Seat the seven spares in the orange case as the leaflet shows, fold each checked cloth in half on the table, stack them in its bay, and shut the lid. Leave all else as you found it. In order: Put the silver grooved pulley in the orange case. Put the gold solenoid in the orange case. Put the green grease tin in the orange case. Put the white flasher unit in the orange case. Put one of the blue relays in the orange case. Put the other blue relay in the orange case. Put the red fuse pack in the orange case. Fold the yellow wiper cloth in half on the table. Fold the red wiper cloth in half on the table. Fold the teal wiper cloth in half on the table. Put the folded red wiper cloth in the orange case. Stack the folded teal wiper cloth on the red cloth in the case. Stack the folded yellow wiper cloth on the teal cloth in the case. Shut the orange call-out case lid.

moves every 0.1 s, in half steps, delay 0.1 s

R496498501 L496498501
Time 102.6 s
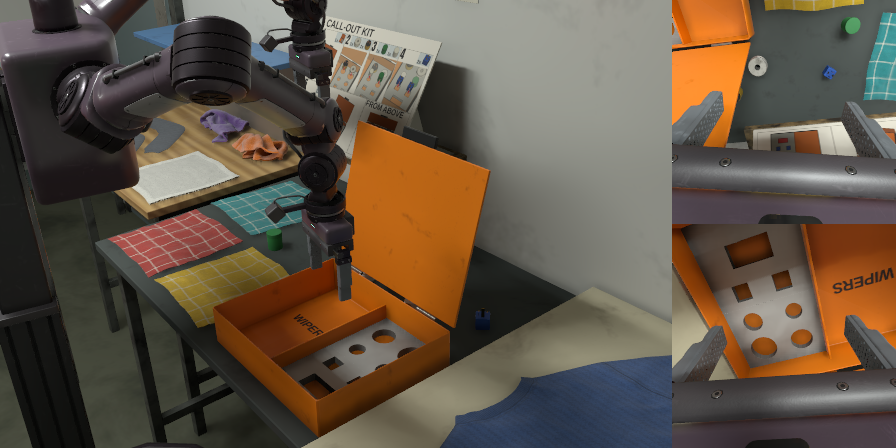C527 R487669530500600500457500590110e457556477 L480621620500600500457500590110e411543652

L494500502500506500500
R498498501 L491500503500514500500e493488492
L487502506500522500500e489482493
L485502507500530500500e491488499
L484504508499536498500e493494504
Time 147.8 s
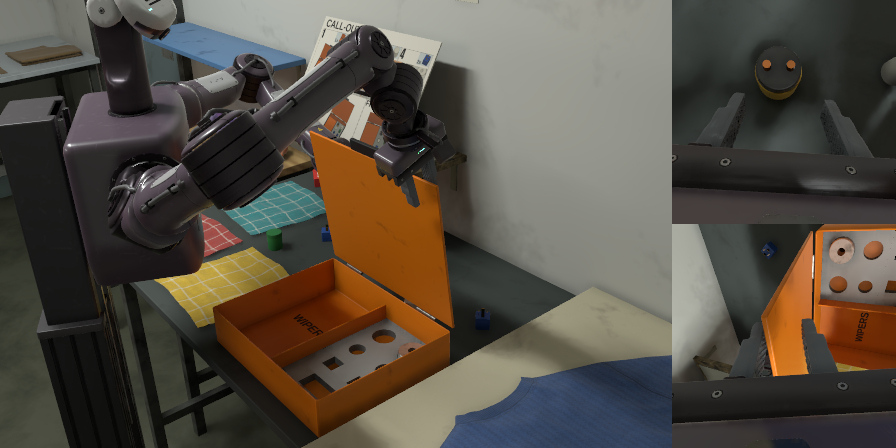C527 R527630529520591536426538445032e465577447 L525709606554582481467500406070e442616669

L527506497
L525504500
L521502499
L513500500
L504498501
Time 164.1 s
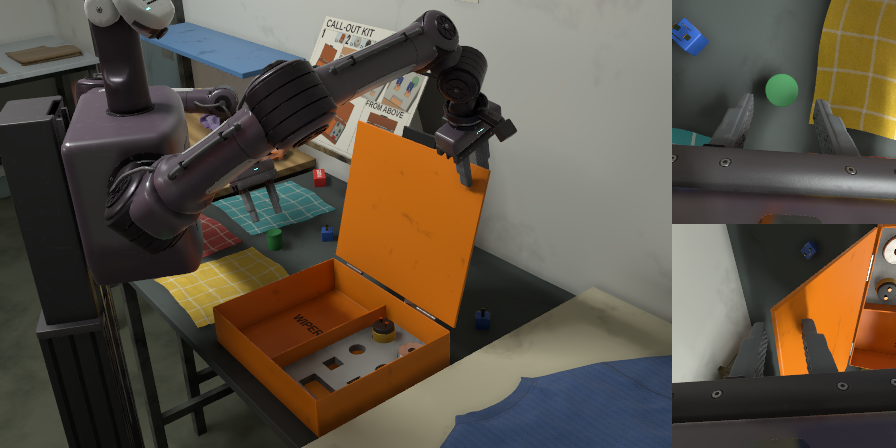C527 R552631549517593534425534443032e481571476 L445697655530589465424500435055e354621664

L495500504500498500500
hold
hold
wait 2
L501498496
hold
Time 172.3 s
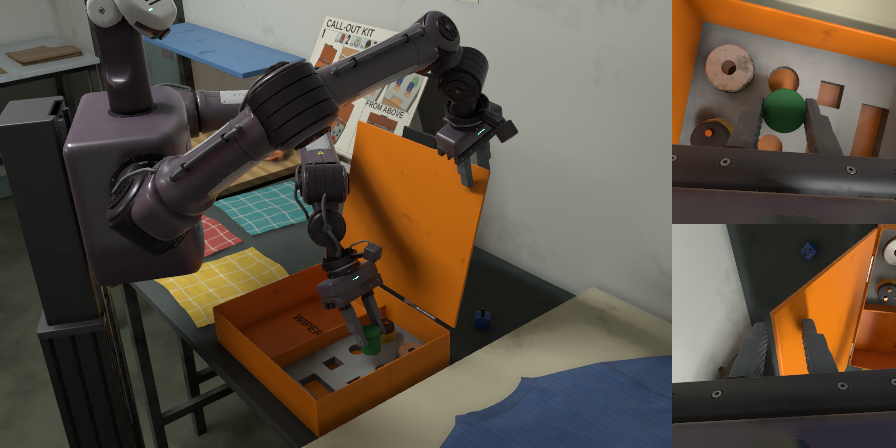C527 R552631548517592534425535444032e481571475 L504698527533588467429500430036e474617622

L496498506
hold
hold
hold
L505504496
L511510490
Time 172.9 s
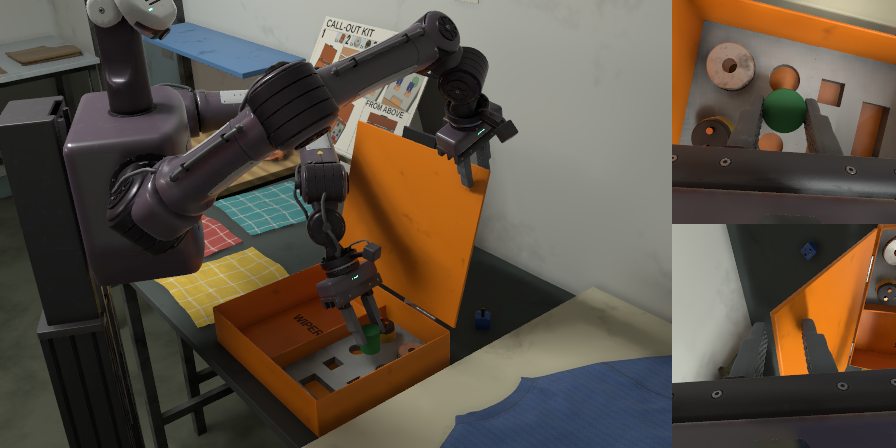C527 R552631548517592534425535444032e481571475 L504698528533588467429500430036e474617622

L515514482
L520518478
L521518480
L516516484
L508512491e501506485
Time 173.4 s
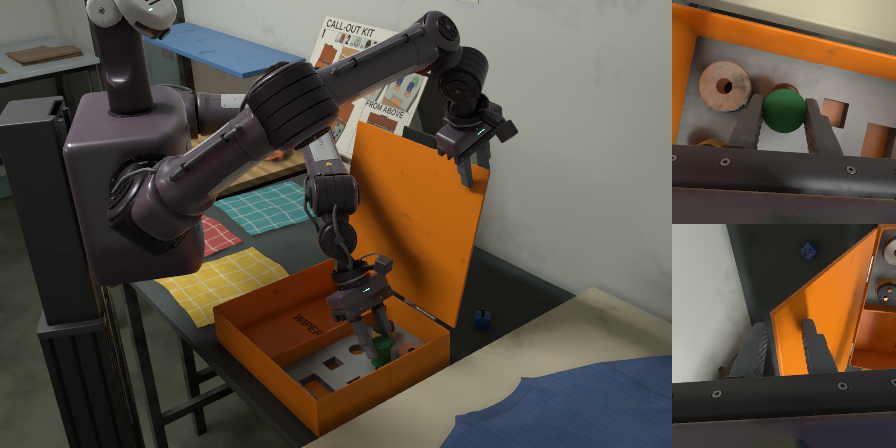C527 R552631548517592534425535444032e481571475 L509703523533588467429500430036e475619616

L501508497e501498489
Le501498497
hold
hold
hold
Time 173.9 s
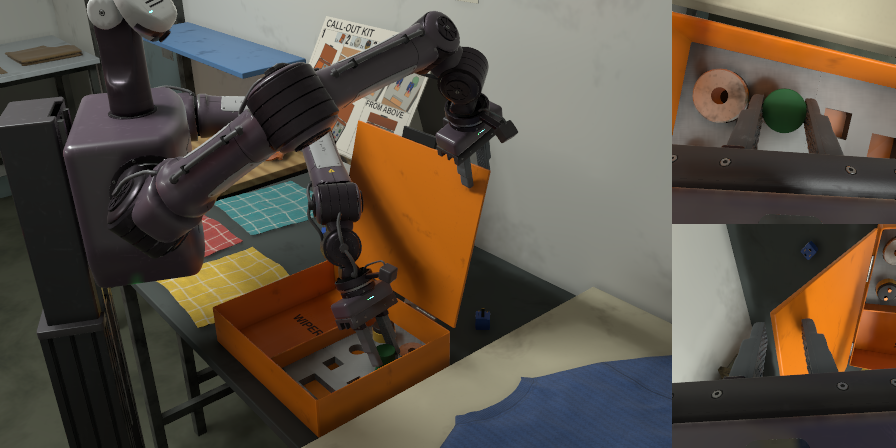C527 R552631548517592534425535444032e481572476 L510705521533588467429500430036e475620614

L498500501500498500500
hold
L496502501
L496504501498500501500
L496506501
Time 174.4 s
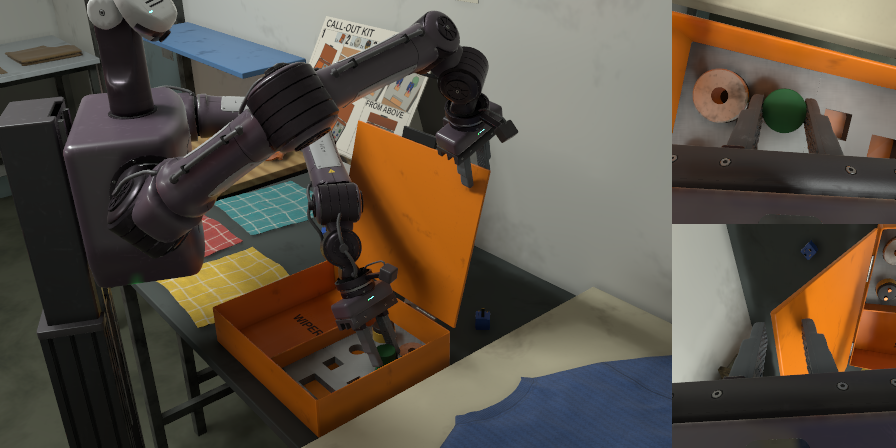C527 R552631548517592534425535444032e481571476 L510705521533588467429500429036e475620614

L499506503
L498506501
L498508501
L498508501
L497508503
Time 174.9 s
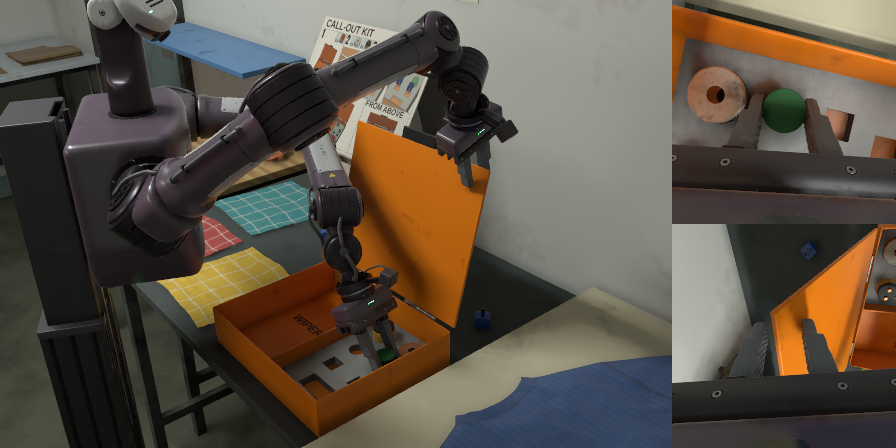C527 R552631548517592534425535444032e481571476 L510708521533588467429499429036e475621614

L497506503
hold
L498500501
hold
hold
L498500501500500500506
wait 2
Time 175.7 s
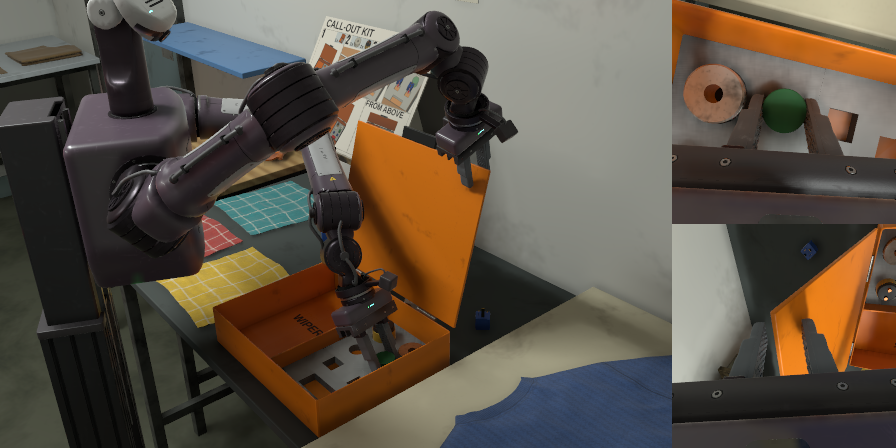C527 R552631548517592534425535444032e481571476 L510709521533588467429500429036e475622614

hold
hold
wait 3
L495486504
L492474509
L488466515
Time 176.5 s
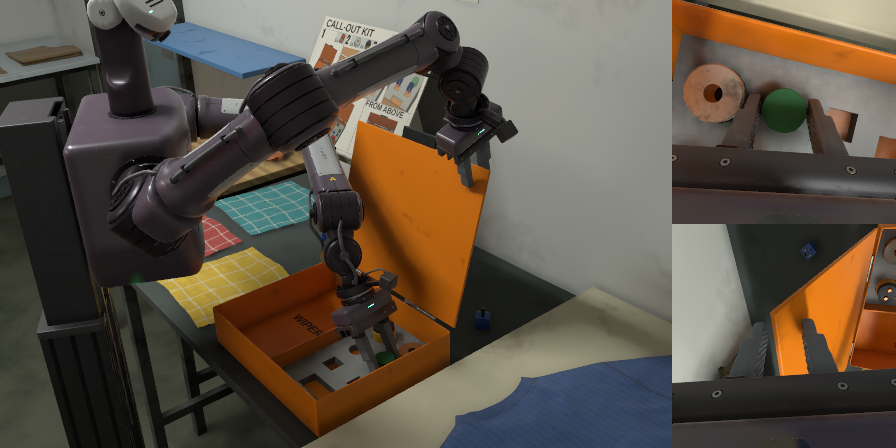C527 R552631548517592534425535444032e481571476 L510708521533588467429499429042e475622614

L482462521
L475462534500502500500
L468464549503506501500
L460466562503508501500
L452470571503508503500
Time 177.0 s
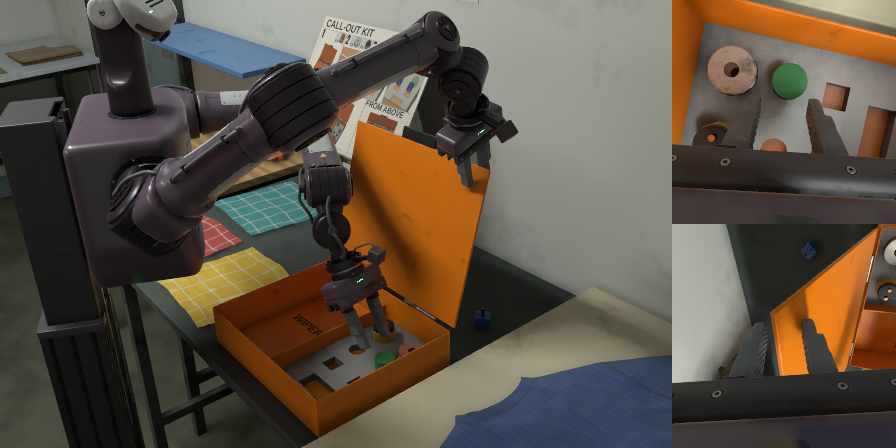C527 R552631548517592534425535444032e481571476 L505699529532589467428500431042e474616623

L450474578503508503500
L451478582505510503500
L455482585506510504500
L455484587506512506500
L455486587506512506500e447476568
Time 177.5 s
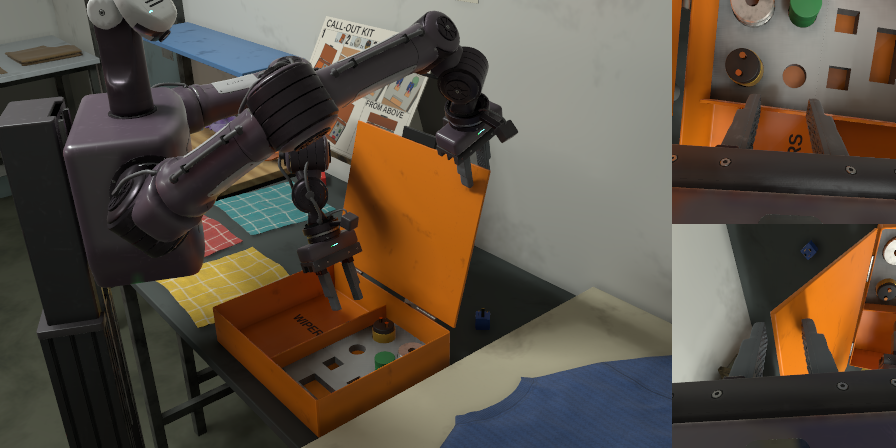C527 R552631548517592534425535444032e481571476 L493692551527591467422501437042e465610644

L455488587508512506500e443482568
L457488586508512504500e436488566
L459490585506512504500e427490565
L461492585504510505500
L461494585503508503503
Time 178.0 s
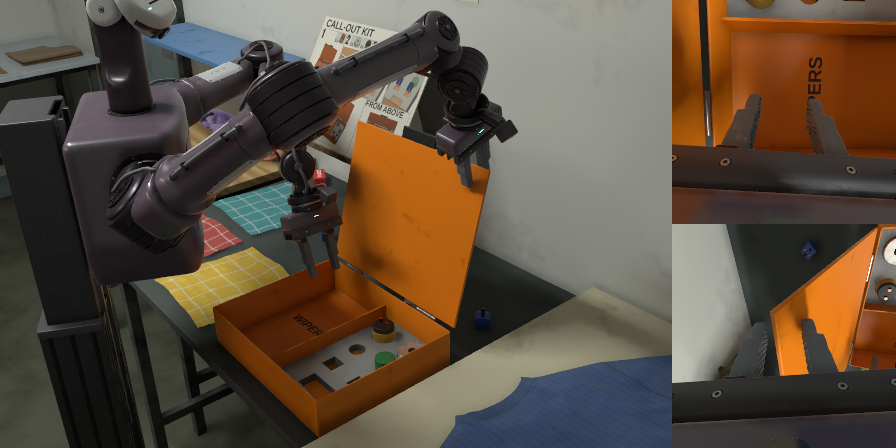C527 R552631548517592534425535444032e481571475 L482689574520593470416501446042e448606664

L462494582503508501500
L464496582503510501500
L464498582503510501500
R496498499 L467498578501508502503
R489496491 L477500571500508500500
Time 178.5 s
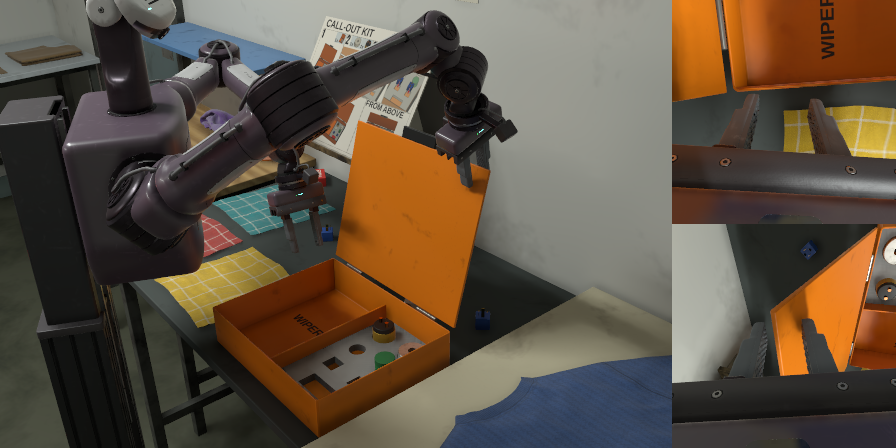C527 R552631548517592534425534444032e481571475 L472688598516594471411500454045e420609678

R479494482 L492506564500506500500
R467492471 L511512551497502499500
R456490464501502497500 L528516539492498496500
R451492461 L539520533492496494500
R451494461502500499500 L545522527492496496503
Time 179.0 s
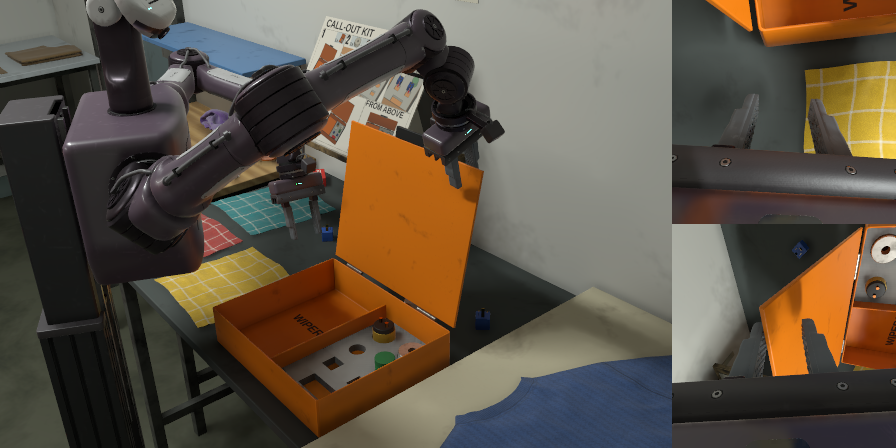C527 R545629544518592534425536444032e477571467 L473690614516593466410500457046e403613681

R453498461502498499500 L547522522492498496500
R453500461 L549522513494498494500e528496497
R452502463501500497500 L548520499
R452504463e470514453 L548518486497502499500
R453508461502500499500 L547520476
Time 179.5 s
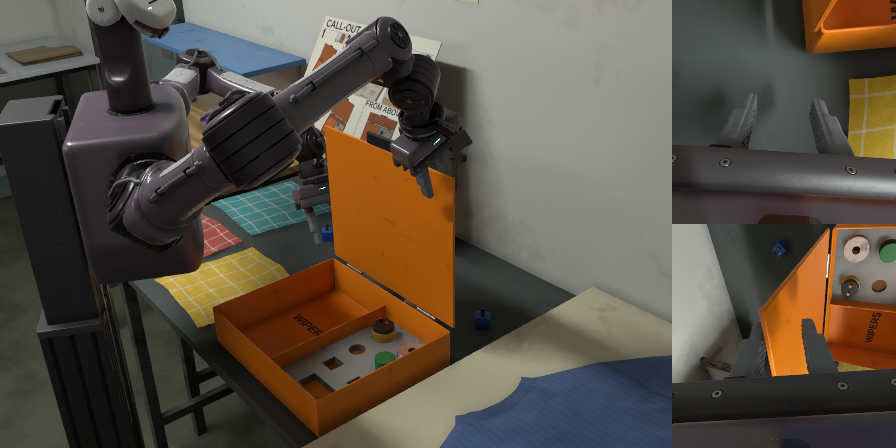C527 R532629534520591536426538444032e469575452 L486697619520590461411500455049e409613681

R454508463502500499500 L549520471500502500500
R454510465 L548518467502502499500
R454514465501500497500 L547516463502504499500
R453516465 L546512455502506499500
R455518467 L544508449502510499500
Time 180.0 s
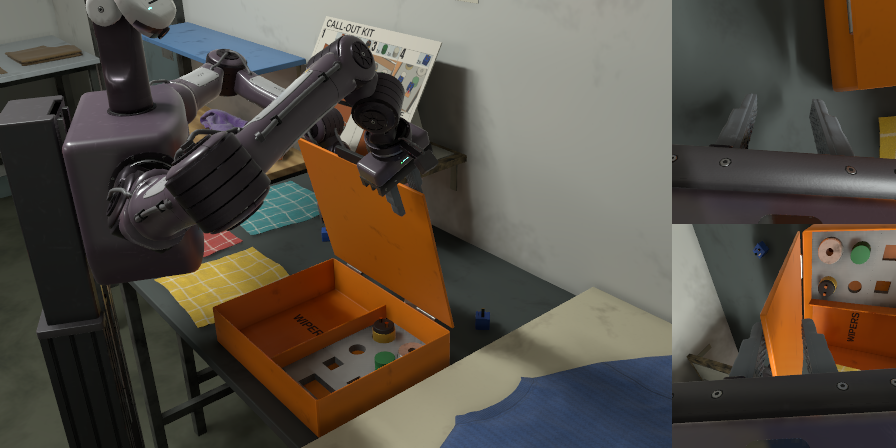C527 R520632525522590537427540445032e461582439 L500702611518590460409500458049e428614676

R464516474502500499500 L544504443502510499500
R475512481 L545502441502510499500e574494456
R486506490 L545500441502512499500
L546498442502514499500
L546498442500514500500
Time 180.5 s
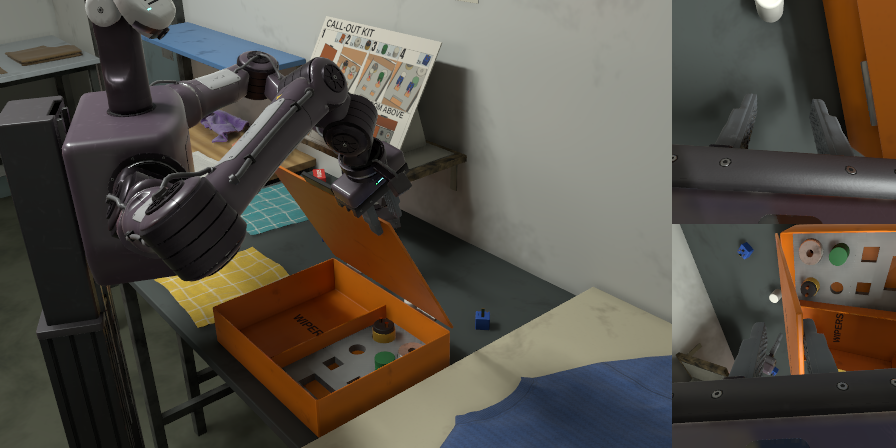C527 R512636518522590538427541446032e455591432 L512704595514591460405500467049e447613665

L547498446500512500500
L537498458502510499500
L524498471502506499500
L513496487
L502498499500500500500
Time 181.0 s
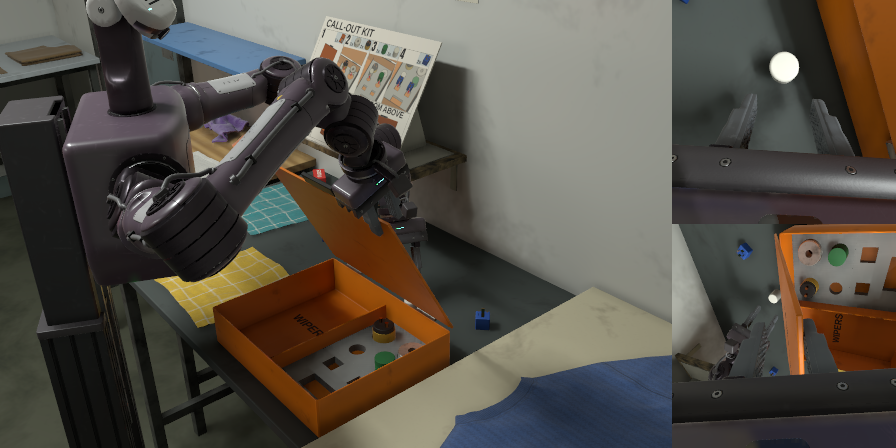C527 R512636518522590538427541446032e455590432 L523704581509591460403500477049e460613652

hold
hold
L500504494
L502510487
L502516480
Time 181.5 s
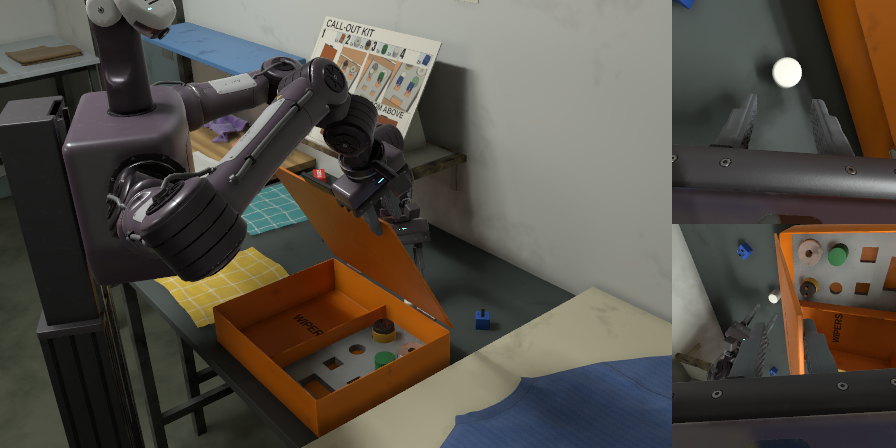C527 R512636518522590538427541446032e455590432 L524704581509591460403500477049e461614651

L503520478500502500500
L503522476
L504520475
L502516480
L500510487
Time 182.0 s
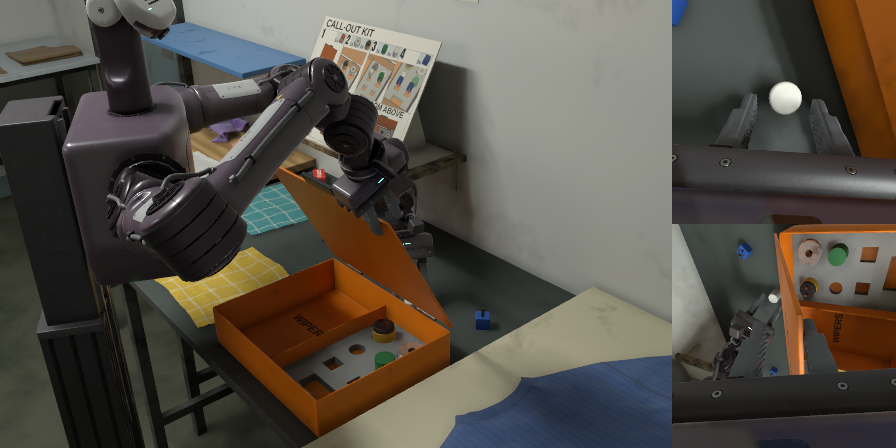C527 R512636518522590538427541446032e455590432 L525710574508591460402500478049e465617645

hold
hold
L498498501499500498497
hold
hold
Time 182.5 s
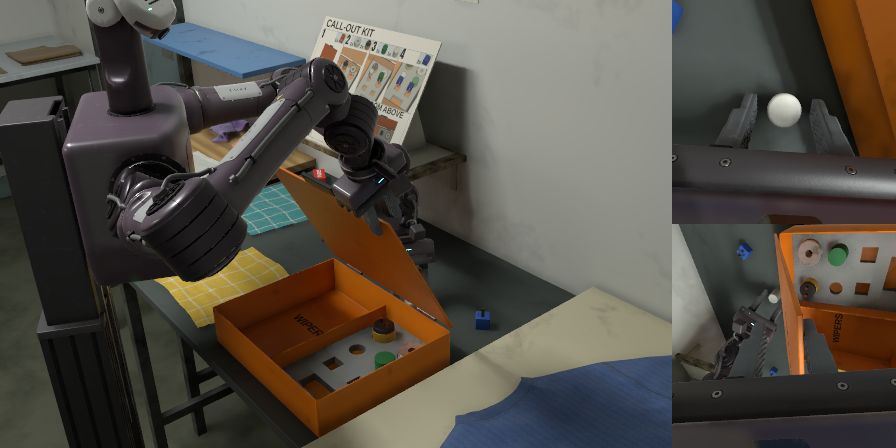C527 R512636518522590538427541446032e455590432 L526711572509591460402500478049e465618644

L499498503500500500497
hold
L498498501500500500497
hold
L496500501500500500497
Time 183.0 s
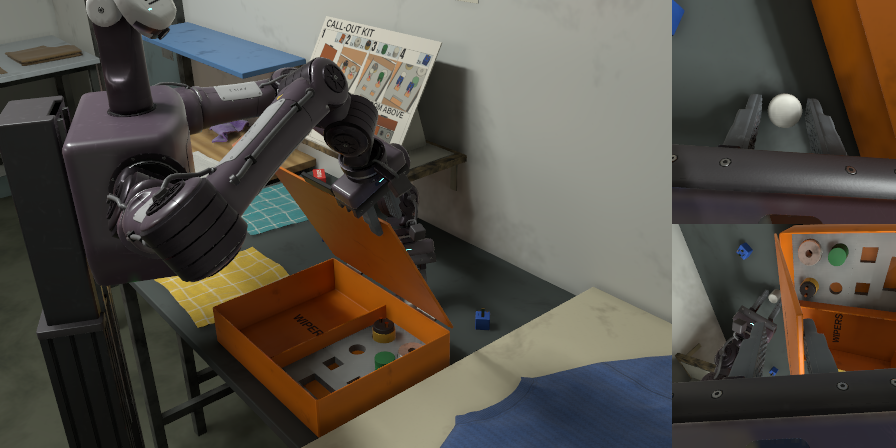C527 R512636518522590538427541446032e455590432 L526711572509591460402500478040e465618644

hold
L496498501500500500497
L498498501
L499498503500500500497
hold
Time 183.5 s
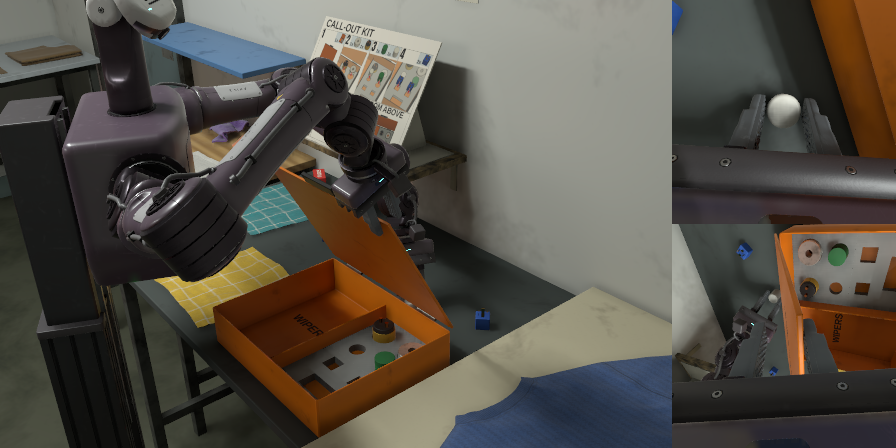C527 R512636518522590538427541446032e455590432 L526711572509591460402500478034e465618644

L498498501500500500497
L498498501
L498498501499500498497
hold
hold
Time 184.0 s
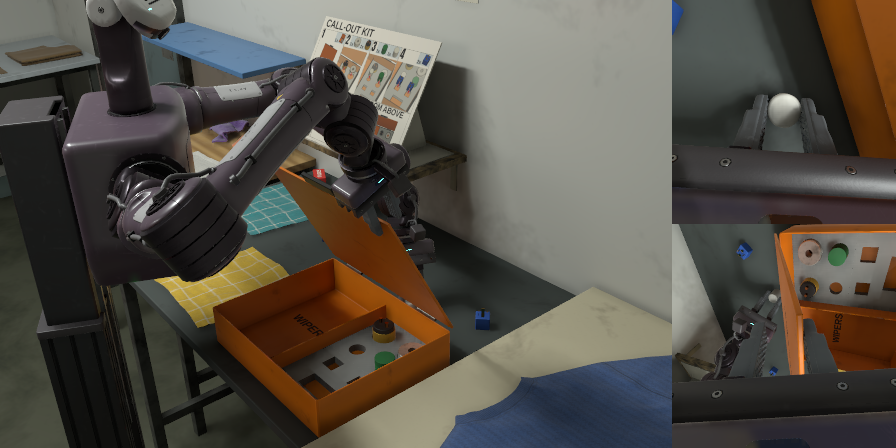C527 R512636518522590538427541446032e455590432 L526711572509591460402500478029e465618644

hold
L498500501500500500497
hold
L496498501
hold
L497496503
L496488508500496500500
L492480515500490500500
L483476531500486500500
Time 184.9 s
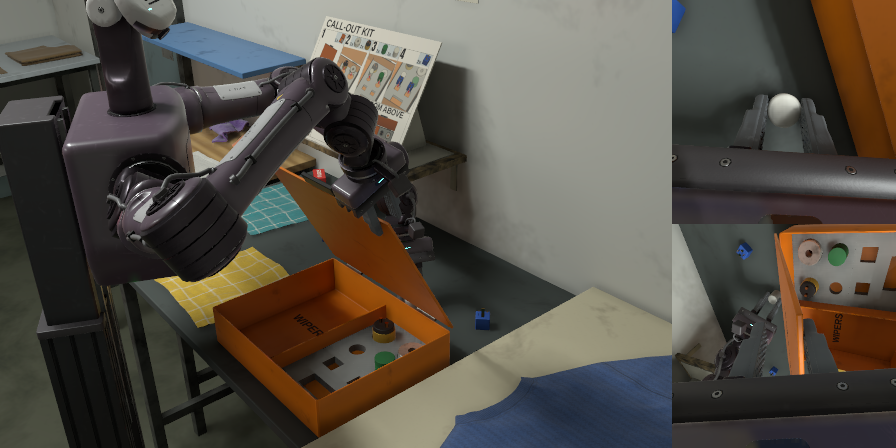C527 R512636518522590538427541446032e455590432 L525710573510591461403500476029e465618645

L468478544500486500500
L455482555500484500500
L448488560498484501500
L447490562498486501500
R499496503 L445492563500486500500
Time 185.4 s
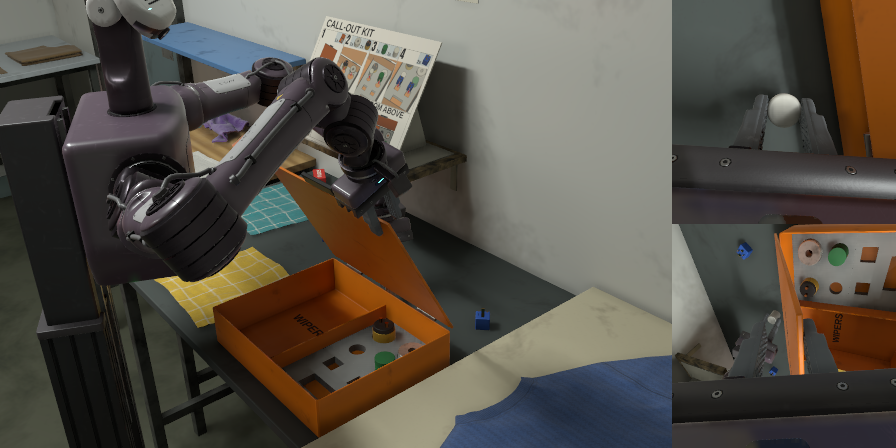C527 R512636518522590538427541446032e455590432 L516705587516591462407500462029e454615659

R507492508 L448494564500488500500
R516486516e513472519 L449494563497492499500
R530482526e521460531 L451494563496492499500
R539480533498500501500 L453492560496492499500
R541482535 L456488553
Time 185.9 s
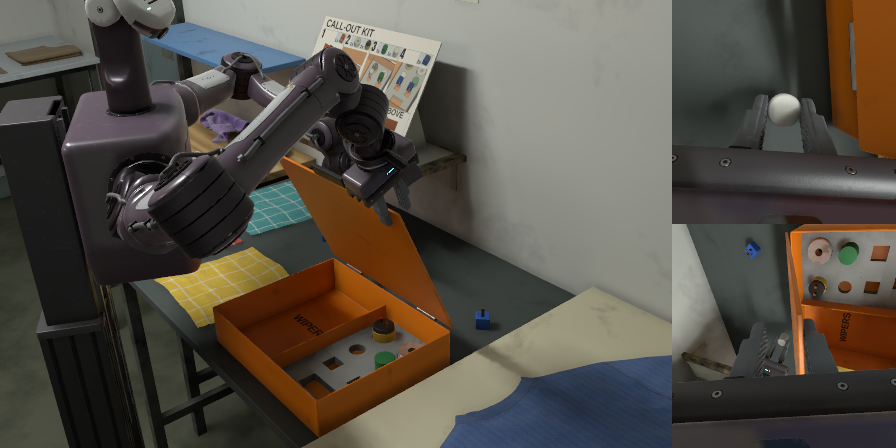C527 R517633522522590538427541446032e457586436 L502703604520590462412500453029e435615673

R542482537498500501500 L456484546500498500500
R543484534499500503500 L456482540
R543488534 L457478535
R543490534498500501500 L458476531
R543494534 L458476527
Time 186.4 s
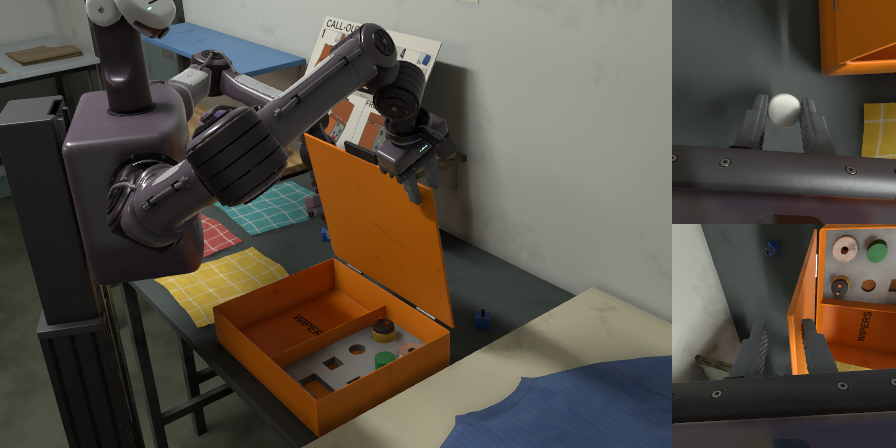C527 R530629532520591536426538445032e467576448 L491698616521590462412500452029e417614679

R544496536500500500500e529478554 L456478521
R543498534501500502500 L457476510501502502500
R543500534499500503500 L456474496505504503500
R544504532 L454472484508504504500
R542508532498500501500 L453472473508506506500
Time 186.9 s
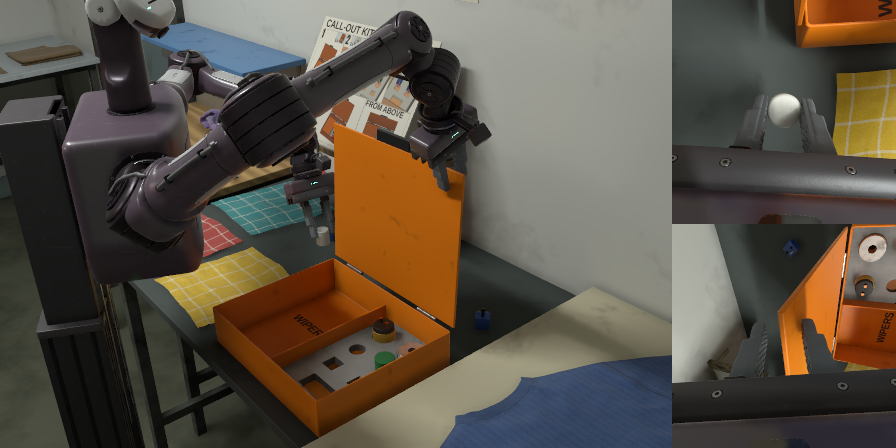C527 R542629542518592535425536444032e475571462 L479692619519591464412500453029e403614681

R542510530 L453472467508506506500
R534508527500500500500 L459474461510506505500
R523504518500500500500 L470478453509504503500e537478498
R511502507 L490486438505500503500e565476493
L509492425501494502500e585476489
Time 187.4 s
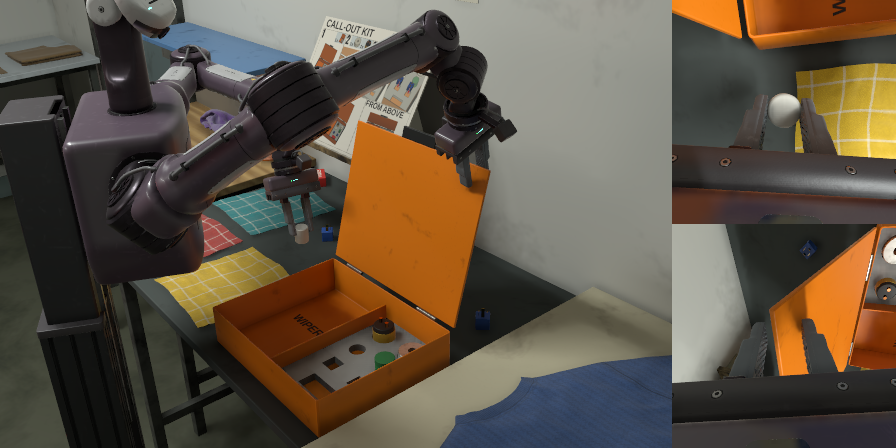C527 R552631549517593534425534443032e481571475 L469686609515594471410501457029e406611681

L525498416498492501500
L535500410497490499500
L539502409497490499500
L537504410497490499500
L535504410497492499500
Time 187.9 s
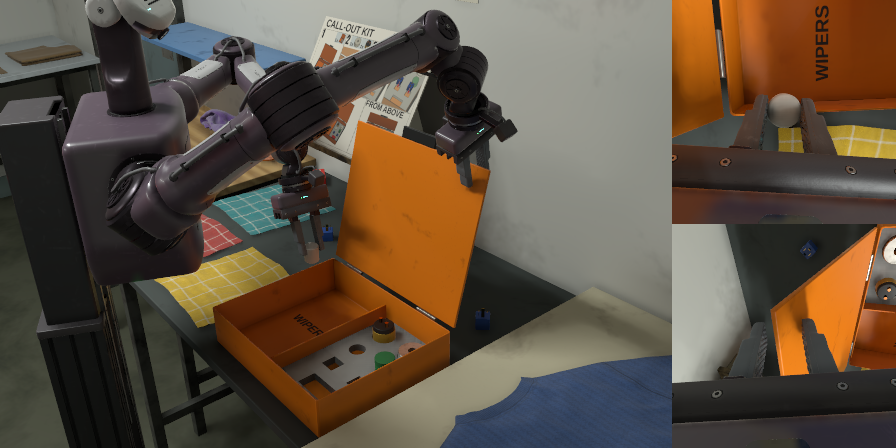C527 R552631549517593534425534443032e481571476 L477686585517594471414500450029e433606673

L532506411497492497500
L530508412496492495500e579498434
L528512415495492497500
L530514418495492497500
L529516423494494496500
